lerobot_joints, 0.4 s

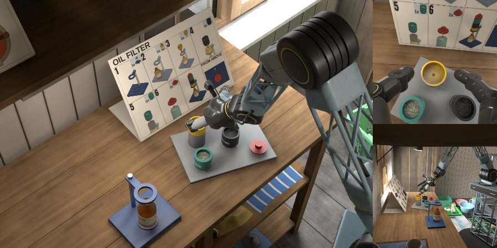R joints 13 31 -20 129 147 23 -58, 657 -322 157, 61 -26 -75, -40 -92 0, 70, tips 0 -49 176, 30 121 160, 0 45 178, -30 121 160. Torso joints 498. Camera 250 719 1480, 26 -58 -77, -91 -42 1
{"j1.pos": 12.7, "j2.pos": 30.6, "j3.pos": -20.4, "j4.pos": 128.6, "j5.pos": 147.2, "j6.pos": 23.4, "j7.pos": -57.8, "grip.pos": 46, "thumb_x.pos": 0.0, "thumb_y.pos": -48.6, "thumb_z.pos": 175.7, "index_x.pos": 30.3, "index_y.pos": 120.8, "index_z.pos": 160.5, "middle_x.pos": 0.0, "middle_y.pos": 44.8, "middle_z.pos": 178.2, "ring_x.pos": -30.3, "ring_y.pos": 121.2, "ring_z.pos": 160.1, "t1.pos": 497.7}

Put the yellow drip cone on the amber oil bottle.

{"j1.pos": 11.3, "j2.pos": 33.2, "j3.pos": -21.6, "j4.pos": 128.2, "j5.pos": 149.2, "j6.pos": 25.6, "j7.pos": -58.7, "grip.pos": 46, "thumb_x.pos": 0.0, "thumb_y.pos": -47.8, "thumb_z.pos": 175.6, "index_x.pos": 30.3, "index_y.pos": 124.7, "index_z.pos": 157.1, "middle_x.pos": 0.0, "middle_y.pos": 45.6, "middle_z.pos": 178.2, "ring_x.pos": -30.3, "ring_y.pos": 125.5, "ring_z.pos": 156.5, "t1.pos": 497.6}
